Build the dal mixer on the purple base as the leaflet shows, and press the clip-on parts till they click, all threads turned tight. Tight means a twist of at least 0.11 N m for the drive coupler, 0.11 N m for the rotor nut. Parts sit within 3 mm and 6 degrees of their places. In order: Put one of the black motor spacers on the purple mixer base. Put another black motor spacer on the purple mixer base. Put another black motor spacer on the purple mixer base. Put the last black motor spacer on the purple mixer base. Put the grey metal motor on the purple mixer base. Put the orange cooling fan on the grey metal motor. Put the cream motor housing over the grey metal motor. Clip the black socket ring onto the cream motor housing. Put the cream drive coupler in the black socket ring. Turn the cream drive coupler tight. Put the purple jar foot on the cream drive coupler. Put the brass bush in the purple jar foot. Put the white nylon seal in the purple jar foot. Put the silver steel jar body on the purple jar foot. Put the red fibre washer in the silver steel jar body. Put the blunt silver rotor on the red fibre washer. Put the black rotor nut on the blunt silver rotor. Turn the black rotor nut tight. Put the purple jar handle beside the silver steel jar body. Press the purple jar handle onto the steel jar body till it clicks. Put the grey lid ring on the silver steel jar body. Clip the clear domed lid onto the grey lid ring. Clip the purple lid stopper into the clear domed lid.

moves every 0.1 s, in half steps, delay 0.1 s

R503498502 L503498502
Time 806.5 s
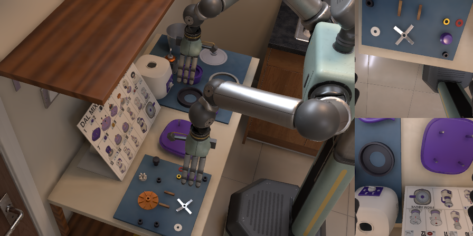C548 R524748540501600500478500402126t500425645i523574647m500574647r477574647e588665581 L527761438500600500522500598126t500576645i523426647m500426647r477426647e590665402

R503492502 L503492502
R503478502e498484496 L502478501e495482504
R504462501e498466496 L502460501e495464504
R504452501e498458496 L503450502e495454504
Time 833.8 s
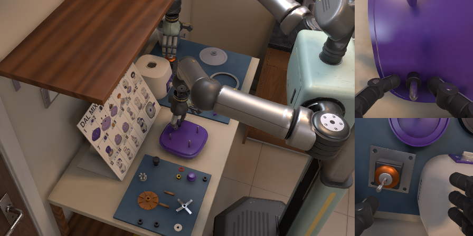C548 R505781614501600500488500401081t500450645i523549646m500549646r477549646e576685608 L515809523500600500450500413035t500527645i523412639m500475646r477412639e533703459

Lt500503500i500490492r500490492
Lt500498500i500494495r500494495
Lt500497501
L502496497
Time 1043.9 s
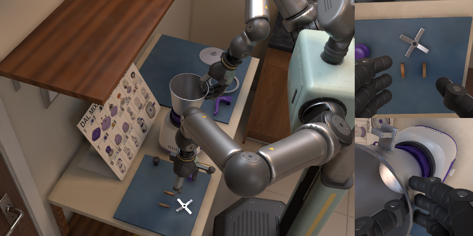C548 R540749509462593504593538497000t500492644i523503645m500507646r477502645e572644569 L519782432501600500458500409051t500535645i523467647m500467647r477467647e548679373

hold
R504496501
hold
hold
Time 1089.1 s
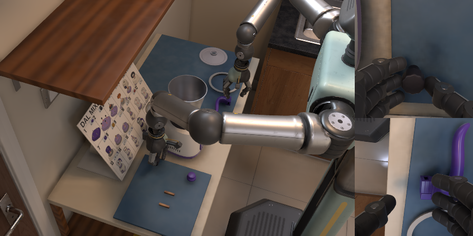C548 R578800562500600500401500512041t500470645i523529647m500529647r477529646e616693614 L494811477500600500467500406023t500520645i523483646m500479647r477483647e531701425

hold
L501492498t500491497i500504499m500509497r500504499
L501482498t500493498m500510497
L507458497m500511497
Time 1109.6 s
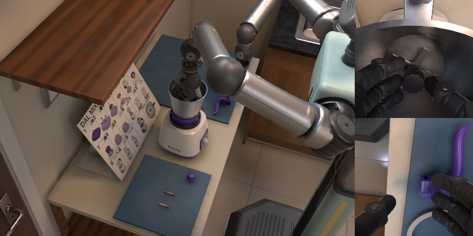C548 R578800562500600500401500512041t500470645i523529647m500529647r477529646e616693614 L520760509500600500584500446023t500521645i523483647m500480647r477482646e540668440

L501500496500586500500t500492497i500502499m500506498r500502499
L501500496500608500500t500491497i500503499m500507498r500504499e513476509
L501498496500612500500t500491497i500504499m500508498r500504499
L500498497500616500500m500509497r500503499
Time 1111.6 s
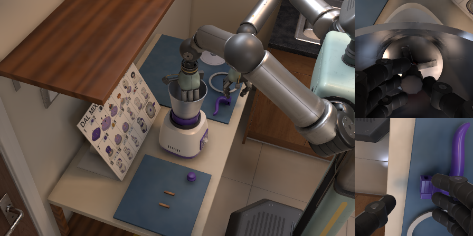C548 R578800562500600500401500512041t500470645i523529647m500529647r477529646e616693614 L520761510500600500497500600021t500518644i523487645m500479647r477487645e550654446

L502500497502618501500
L503500495502616501500e503498502
L503498495502616501500e494506498
L502500497500614500500
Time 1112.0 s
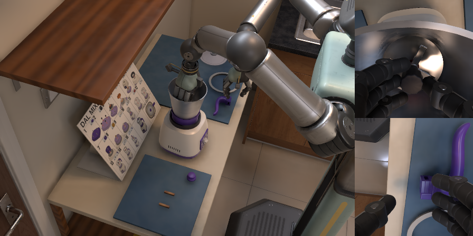C548 R578800562500600500401500512041t500470645i523529647m500529647r477529646e616693614 L521761510500600500575500566021t500518644i523487645m500479647r477487645e551653446

L502500494500606500500
L502498497500566500500
L502500497500524500500
hold
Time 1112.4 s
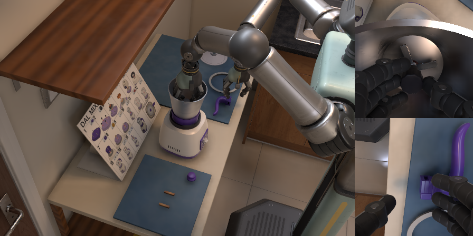C548 R578800562500600500401500512041t500470645i523529647m500529647r477529646e616693614 L521761510500600500599500511021t500518644i523487645m500479647r477487645e554651448

hold
L501498496t500494498i500501500m500509498
L500498497500498500500t500498499m500503499
L500498497500496500500t500501500i500499500m500499500
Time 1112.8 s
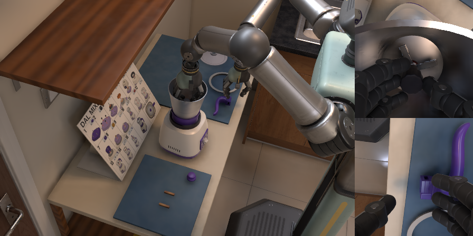C548 R578800562500600500401500512041t500470645i523529647m500529647r477529646e616693614 L521761510500600500599500511022t500518644i523487645m500479647r477487645e554651448

L500496497500488500500r500499500
L500492497502452501500i500498500m500499500r500498500
L500490497502414501500t500501500i500498500m500499500e466534478
L500488497500392500500t500501500i500497500m500498500r500497500e462542478
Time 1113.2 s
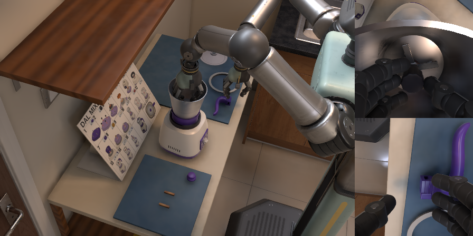C548 R578800562500600500401500512041t500470645i523529647m500529647r477529646e616693614 L520760510500600500596500527025t500520645i523486645m500477647r477486645e553652447

L500488497501384498500m500499500
L501492498500384500500t500501499m500501500
L503496500500386500500t500501500i500498501r500498501
L501498498500384500500i500496501m500502500r500497501
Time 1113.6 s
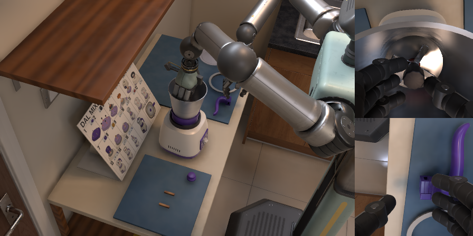C548 R578800562500600500401500512041t500470645i523529647m500529647r477529646e616693614 L520758510500600500535500594027t500521644i523484645m500477647r477484645e545660442

L502498497500384500500t500501501i500496501r500496501e486524500
L500498497500384500500t500501501e490518500
L500498497500384500500i500498501
L502500497501384498500t500501500r500498501e488520499
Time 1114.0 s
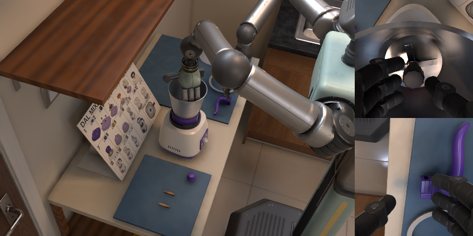C548 R578800562500600500401500512041t500470645i523529647m500529647r477529646e616693614 L520758510500600500451500587026t500522645i523480646m500478647r477480646e542665441

L502500497503386500500e494510501
L501498496500386500500e500502503
L502498497500386500500e503498507
L502498497500382500500e499502504
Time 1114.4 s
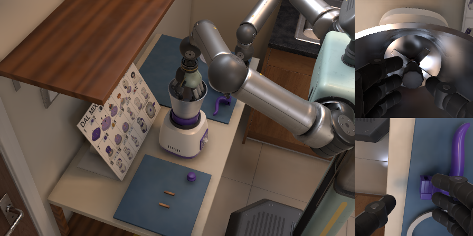C548 R578800562500600500401500512041t500470645i523529647m500529647r477529646e616693614 L520758510500600500402500520027t500523645i523479647m500478647r477479647e542666440

L502500497500382500500e500500503
L501500496501384498500e498506503
L502498497501386498500e500502503
L502498497500384500500e499504502
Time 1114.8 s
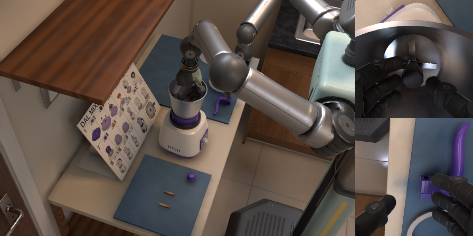C548 R578800562500600500401500512041t500470645i523529647m500529647r477529646e616693614 L520758509500600500421500438027t500523645i523479647m500478647r477478647e542666440

L502498497500384500500e500500503
L502498497500384500500e497504500
L502500497500384500500e499502502
L502504497501384498500e496508502
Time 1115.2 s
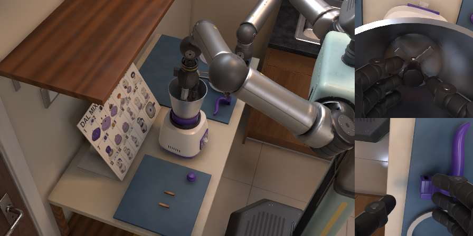C548 R578800562500600500401500512041t500470645i523529647m500529647r477529646e616693614 L520758509500600500485500401027t500523645i523479647m500478647r477478647e542666440

L504506498503384500500e497508500
L502510497502384501500
L502508497500392500500e489524502
L502506497500432500500e492516504
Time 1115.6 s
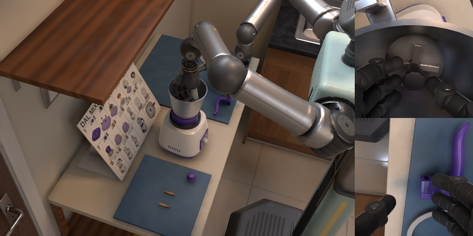C548 R578800562500600500401500512041t500470645i523529647m500529647r477529646e616693614 L520760509500600500566501425027t500523645i523479647m500478647r477478647e541668440

L501500498500476500500
hold
L502498497
Lt500498500i500502500m500502500r500502500
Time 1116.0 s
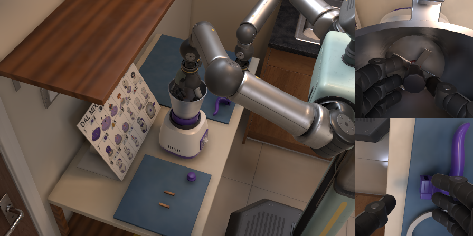C548 R578800562500600500401500512041t500470645i523529647m500529647r477529646e616693614 L520761510500600500586500448027t500523645i523479647m500478647r477479647e540670440

L502500497500502500500t500495500i500505500m500506500r500505500
L503500495500504500500r500505500
L505500496500504500500t500497499i500502499m500502499r500501499
L503500495500512500500t500494498i500502499m500504498r500502499
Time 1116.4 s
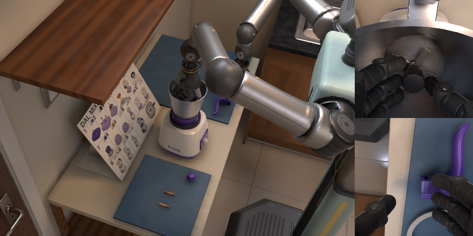C548 R578800562500600500401500512041t500470645i523529647m500529647r477529646e616693614 L520761509500600500585500447023t500520645i523483647m500480648r477483647e540670440

L503500495500548500500t500491496i500503498m500507497r500503498
L502498494500586500500e509482504
L501498496500608500500t500491497i500504499m500510497r500504499
L501498496500612500500t500492498e514476508
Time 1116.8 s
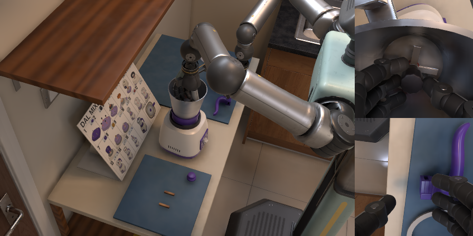C548 R578800562500600500401500512041t500470645i523529647m500529647r477529646e616693614 L520761509500600500554500416022t500518644i523485645m500479647r477485645e541668440

L501498496500616500500
L500500497500614500500e518476513
L500500497500616500500i500501500m500511497r500501500
L501498498500618500500
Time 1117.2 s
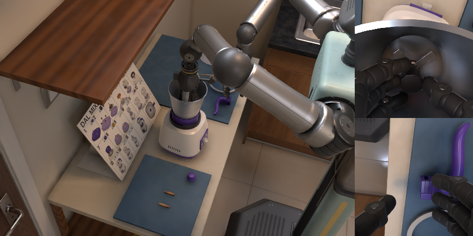C548 R578800562500600500401500512041t500470645i523529647m500529647r477529646e616693614 L520761509500600500471500404021t500518644i523488645m500479647r477487645e544662441

L501500498500616500500e519476518
L501500498500616500500
L501500498500614503500
L501500498502614501500
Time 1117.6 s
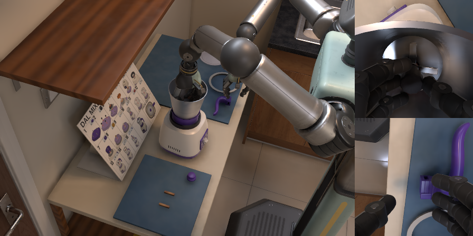C548 R578800562500600500401500512041t500470645i523529647m500529647r477529646e616693614 L520761509500600500404500471021t500518644i523488645m500479647r477488645e549655445

L501500498500616500500e510492514
L503500500499616502500e501502508
L503500500499616502500e495508504
L502500497500614500500e494508501
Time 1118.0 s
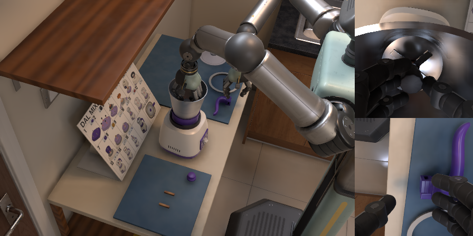C548 R578800562500600500401500512041t500470645i523529647m500529647r477529646e616693614 L520761510500600500416500554021t500518644i523488645m500479647r477488645e550654446

L502500497500614500500e494508501
L504500498502618501500e499504502
L504500498502614501500e499502502
L502500497500616500500e498504503
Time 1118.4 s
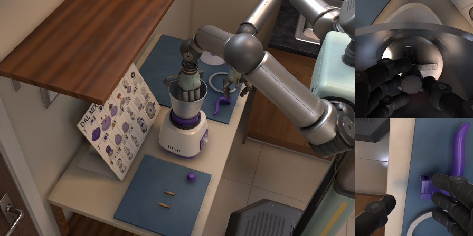C548 R578800562500600500401500512041t500470645i523529647m500529647r477529646e616693614 L520761510500600500476500597021t500518644i523488645m500479647r477488645e550654446

L502500497500616500500e501500506
L503500495500616500500e502500504
L503500495502618501500
L503500495502616501500e502498504
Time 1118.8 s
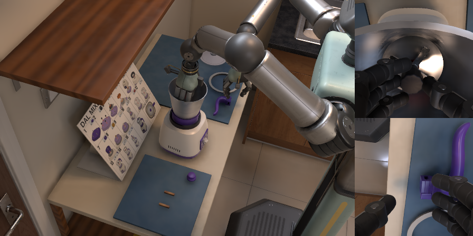C548 R578800562500600500401500512041t500470645i523529647m500529647r477529646e616693614 L521761510500600500567500575021t500518644i523488645m500479647r477488645e551653447

L502500494500616500500
L501500496500606500500
L502500497502568501500
L502500497
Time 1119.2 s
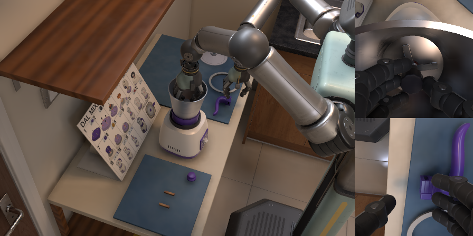C548 R578800562500600500401500512041t500470645i523529647m500529647r477529646e616693614 L521761510500600500599500515021t500518644i523488645m500479647r477488645e553651448

L502500497500504500500
hold
Lt500494498m500509498
L500500497500498500500t500498499m500503499
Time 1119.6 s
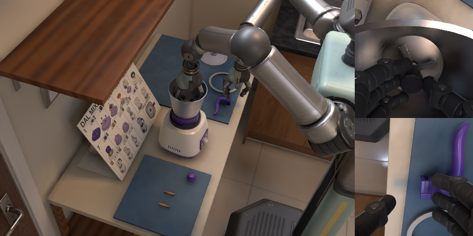C548 R578800562500600500401500512041t500470645i523529647m500529647r477529646e616693614 L521761510500600500599500510021t500518644i523488645m500479647r477488645e554650448

L500498497500496500500t500501500m500499500
L500498497i500499500r500499500
L500496497501488498500t500501500i500498500m500499500r500498500
L500494497501452498500t500501500m500499500
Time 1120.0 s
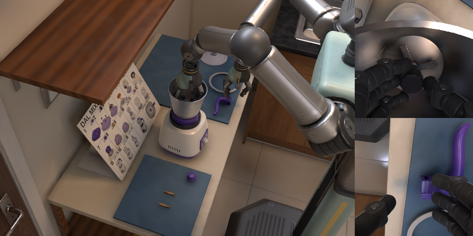C548 R578800562500600500401500512041t500470645i523529647m500529647r477529646e616693614 L521761510500600500599500515025t500520645i523488645m500477647r477487645e554651448

L500490497500414500500t500502500i500496500m500497500r500496500e469532481
L501488498500394500500t500502500i500497500m500498500r500497500e465538480
L500488497500386500500i500497500m500499500
L501492498500384500500i500496501m500502500r500497501
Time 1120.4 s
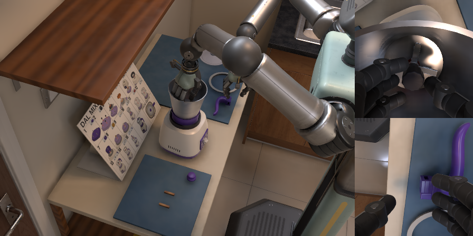C548 R578800562500600500401500512041t500470645i523529647m500529647r477529646e616693614 L520759510500600500564499577029t500522645i523484645m500475647r477484645e548657443

L501496498500384500500t500501500i500496501m500503500r500496501
L501498498500386500500t500501500i500496501r500496501
L501498498500386500500i500497501r500497501
L501498498500386500500r500498501e488520499
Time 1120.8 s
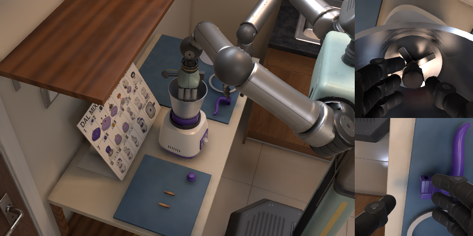C548 R578800562500600500401500512041t500470645i523529647m500529647r477529646e616693614 L520758510500600500493500600027t500522645i523481646m500478647r477481646e544661442

L501498496500386500500r500498501
L501498496500382500500i500499500e490520500
L502500497500382500500e492518501
L501498498500384500500e499504504
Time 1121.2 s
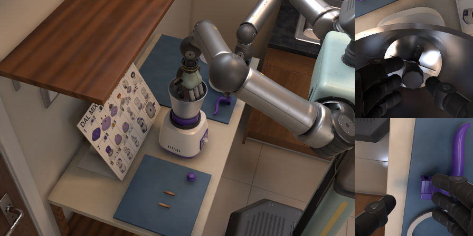C548 R578800562500600500401500512041t500470645i523529647m500529647r477529646e616693614 L520758509500600500420500560027t500523645i523479646m500478647r477479647e542666440

L502500497501386498500e499502504
L502498497501384498500e500500503
L502500497500384500500e498506503
L501498496500384500500e500500503
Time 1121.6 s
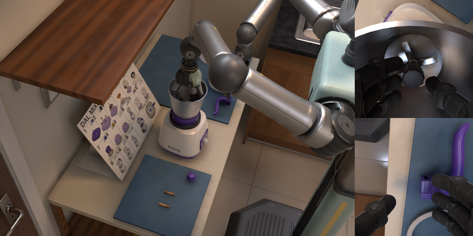C548 R578800562500600500401500512041t500470645i523529647m500529647r477529646e616693614 L520758510500600500405500468027t500523645i523479646m500478647r477479647e541666440

L501498496500384500500e499504502
L502498497500384500500e500502503
L502500497501386498500e499502502
L502502497501384498500e499502502
